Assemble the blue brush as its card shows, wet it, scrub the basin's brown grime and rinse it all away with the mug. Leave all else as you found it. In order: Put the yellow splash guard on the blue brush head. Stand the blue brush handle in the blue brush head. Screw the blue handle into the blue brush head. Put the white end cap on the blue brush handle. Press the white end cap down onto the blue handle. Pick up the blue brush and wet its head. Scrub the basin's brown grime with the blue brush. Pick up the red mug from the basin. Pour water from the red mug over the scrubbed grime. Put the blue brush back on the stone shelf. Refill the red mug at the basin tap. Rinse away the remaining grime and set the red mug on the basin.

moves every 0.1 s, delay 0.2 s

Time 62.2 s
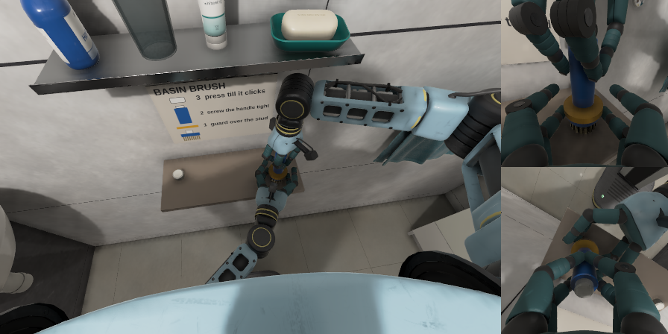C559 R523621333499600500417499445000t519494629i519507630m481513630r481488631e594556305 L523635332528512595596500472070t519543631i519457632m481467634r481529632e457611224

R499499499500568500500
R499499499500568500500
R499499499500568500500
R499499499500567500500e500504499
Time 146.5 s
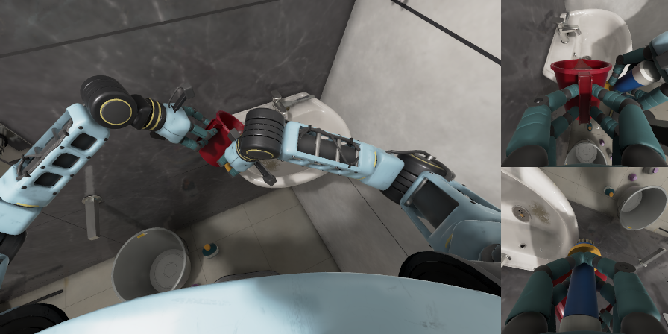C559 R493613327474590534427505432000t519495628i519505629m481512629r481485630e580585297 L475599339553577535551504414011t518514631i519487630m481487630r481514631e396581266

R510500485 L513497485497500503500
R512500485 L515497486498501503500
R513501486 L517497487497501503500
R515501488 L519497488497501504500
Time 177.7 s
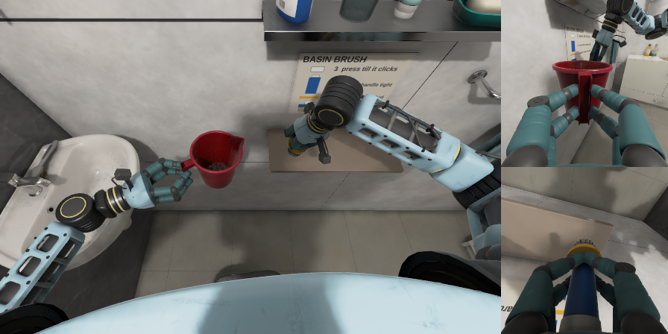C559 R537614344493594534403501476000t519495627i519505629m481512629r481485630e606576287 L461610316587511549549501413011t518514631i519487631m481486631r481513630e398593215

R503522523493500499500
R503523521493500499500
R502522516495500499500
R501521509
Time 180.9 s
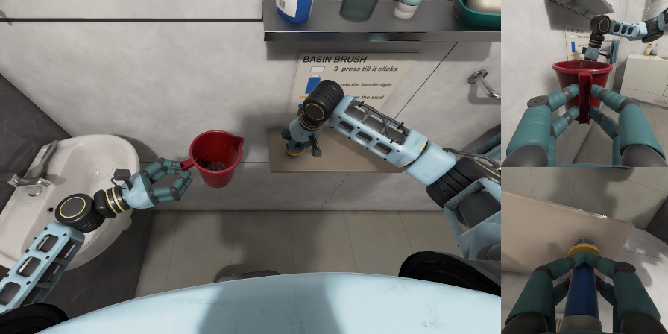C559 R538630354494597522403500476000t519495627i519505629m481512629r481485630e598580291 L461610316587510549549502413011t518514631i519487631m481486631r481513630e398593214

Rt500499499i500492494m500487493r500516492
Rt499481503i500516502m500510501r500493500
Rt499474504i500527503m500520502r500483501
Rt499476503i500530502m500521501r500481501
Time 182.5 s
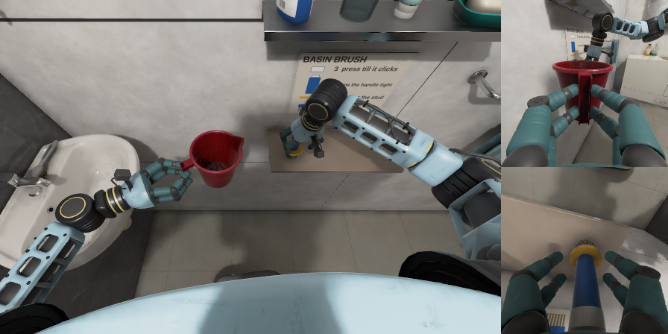C559 R539627351494597523403500476058t518462631i519537631m481537631r481463631e601579289 L461610316587510549549502413011t518514631i519487631m481486631r481513630e398593214

R511486455
R511484455
R509484462
R507487471
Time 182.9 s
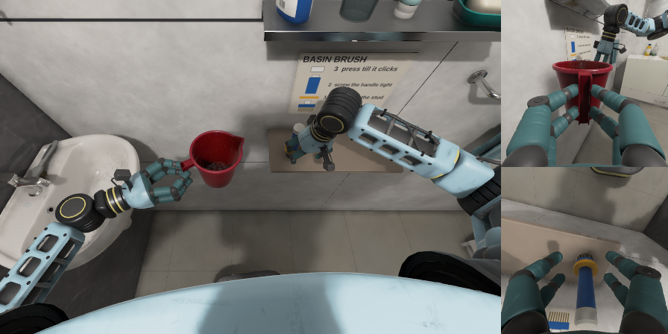C559 R542622339494597523403500476059t518462631i519537631m481538631r481462631e608576283 L461610316587510549549502413011t518514631i519487631m481486631r481513630e398593214

R504492483
hold
hold
hold
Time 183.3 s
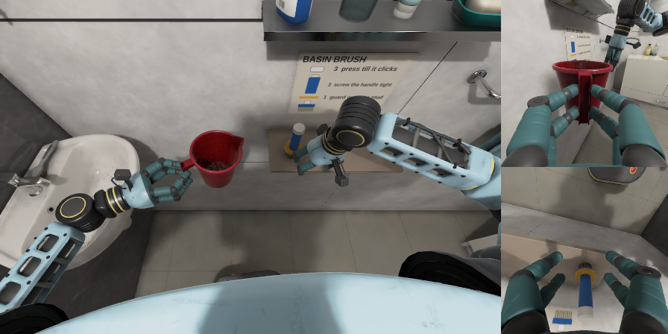C559 R545618328494597523403500476059t518462631i519537631m481538631r481462631e614572278 L461610316587510549549502413011t518514631i519487631m481486631r481513630e398593215

hold
B500500501
B499501508
B497502522
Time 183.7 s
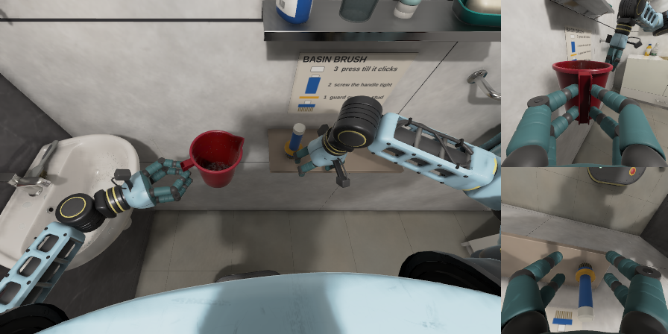C559 R545618327494597522403500476059t518462631i519537631m481538631r481462631e614572278 L461610316587510549549502413011t518514631i519487631m481486631r481513630e398593215

B494503537
B492504551
B491505561
B490505567
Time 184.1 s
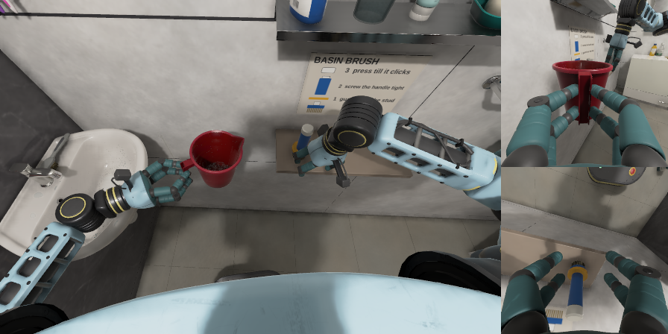C559 R544618327494597522403499476059t518462631i519537631m481538631r481462631e614572278 L461610316587510549549502413011t518514631i519487631m481486631r481513630e398593214

B489506570
B489506569
B490505564
B492504556
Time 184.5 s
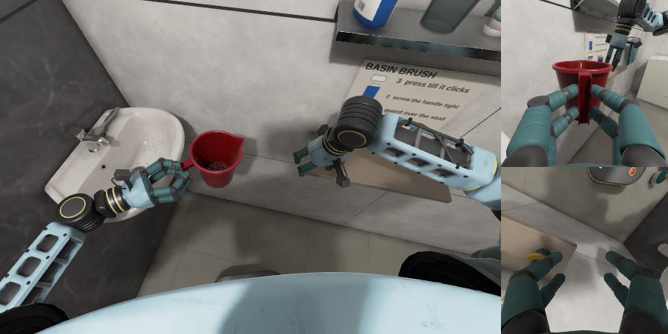C559 R545618327494597522403500476059t518462631i519537631m481538631r481462631e614572278 L461610316587510549549502413011t518514631i519487631m481486631r481513630e398593214

L501500499499500500500 B494503545
L502500500 B495503531
B497501515
B501500507
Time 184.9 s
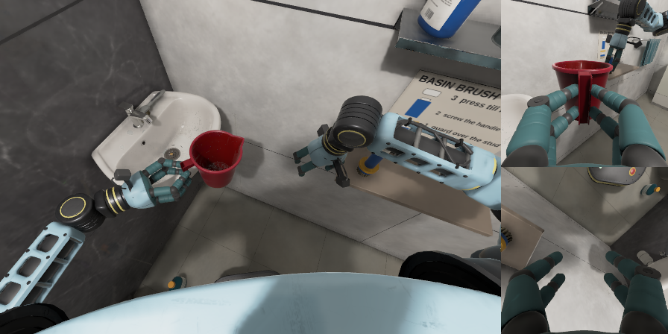C559 R545617328494597522403500476059t518462631i519537631m481538631r481462631e615572279 L461610316587510549549502413011t518514631i519487631m481486631r481513630e399593215

B504499512
B507499524
B510498536
B513497547
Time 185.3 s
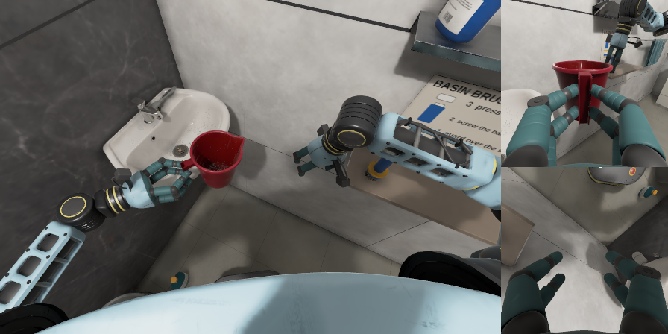C559 R544618328494597523403500476059t518462631i519537631m481538631r481462631e614572279 L461610316587511549549502413011t518514631i519487631m481486631r481513630e398593216

B516497556
Lt501474487i499539473m499541468r499462473 B518497564
B520497570
B521497574
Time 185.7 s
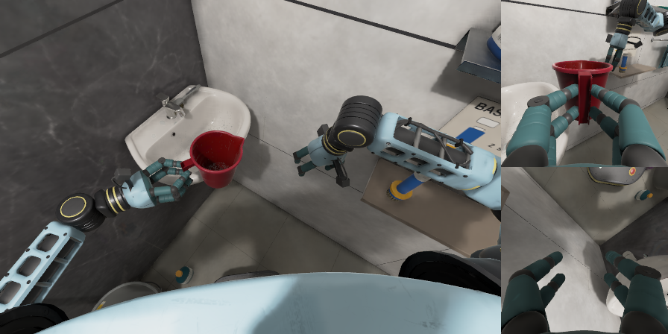C559 R545618328494597522403500476059t518462631i519537631m481538631r481462631e614572279 L461610316587511549549501413011t518514631i519487631m481486631r481513630e398593215

B521496577
B521496578
B521497577
B521497573
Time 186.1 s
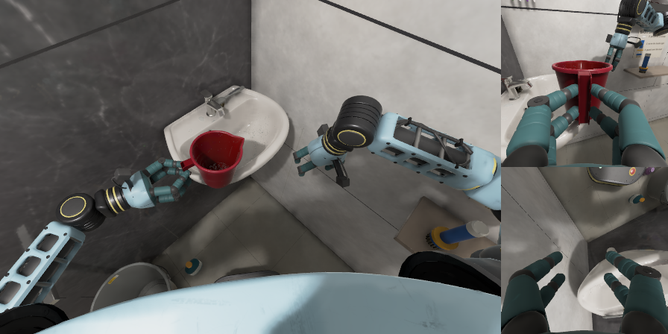C559 R545618328494597522403500476059t518462631i519537631m481538631r481462631e614572278 L461610316587511549549501413011t519513631i519487631m481486631r481513630e398593215

B520497569
B518497563
B515497555
B512497545
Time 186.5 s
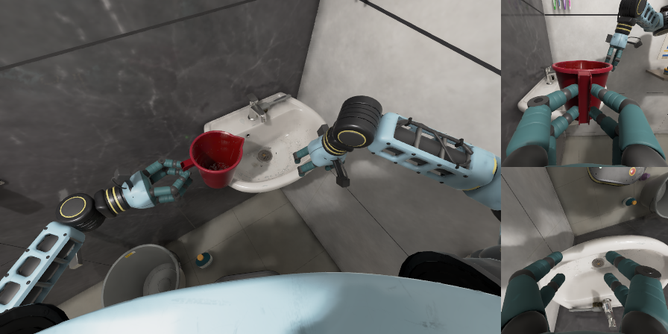C559 R545618327494597522403500476059t518462631i519537631m481538631r481462631e614572278 L461610316587511549549501413011t519513631i519487631m481486631r481513630e398593215

B510498535
B507499524
B503499512
hold
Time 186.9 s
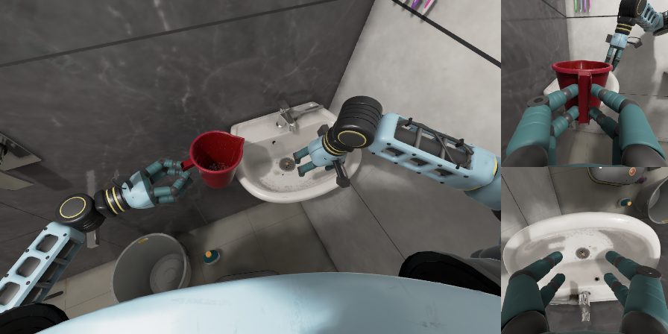C559 R545618327494597522403500476059t518462631i519537631m481538631r481462631e614572278 L461610316587511549549501413011t519513631i519487631m481486631r481513630e398593214

R501499498
hold
hold
hold
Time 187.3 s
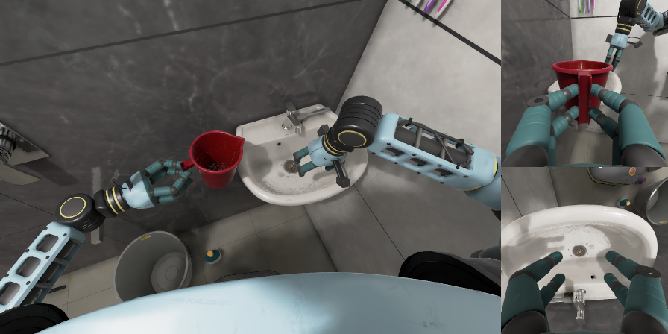C559 R545618327494597522403500476059t518462631i519537631m481538631r481462631e614572278 L461610316587511549549501413011t519513631i519487631m481486631r481513630e398593215

hold
hold
hold
R500496506t500505500i500495500m500495500r500505500 L511499501499501501500
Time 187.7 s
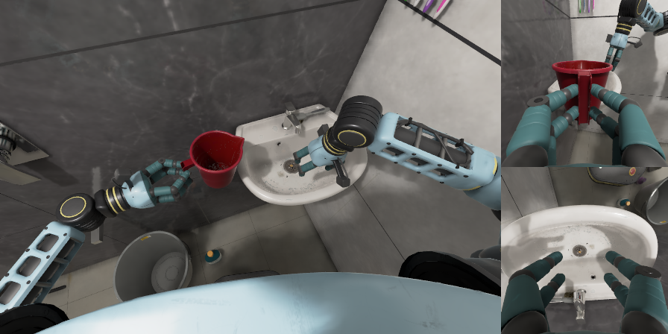C559 R545618328494597522403500476059t518462631i519537631m481538631r481462631e614572278 L461610316587511549549501413011t519513631i519487631m481486631r481513630e398593215

R500492515500499500500 L522500504498503503500
R500488526500498500500t500505500i500495500m500495500r500505500 L534500507498505505500
R501485533500498500500t500505500i500496500m500495500r500505500 L540500509497505506500
R501483537500498500500t500507499i500489498m500489498r500511498 L544500509497506507500
